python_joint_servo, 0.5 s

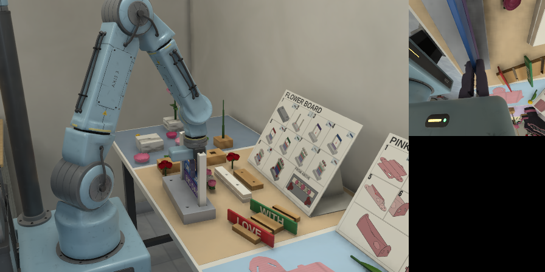R joints -31 21 -15 133 3 31 94, 397 111 111, 0 0 -100, 100 -9 0, 5. Torso joints 455. Base. Camera -44 -934 663, 38 85 -36, 91 -41 -1
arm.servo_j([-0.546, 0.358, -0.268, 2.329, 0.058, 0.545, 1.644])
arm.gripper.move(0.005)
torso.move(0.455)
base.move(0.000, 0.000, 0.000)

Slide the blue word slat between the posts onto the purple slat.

arm.servo_j([-0.536, 0.373, -0.258, 2.335, 0.077, 0.519, 1.637])
arm.gripper.move(0.000)
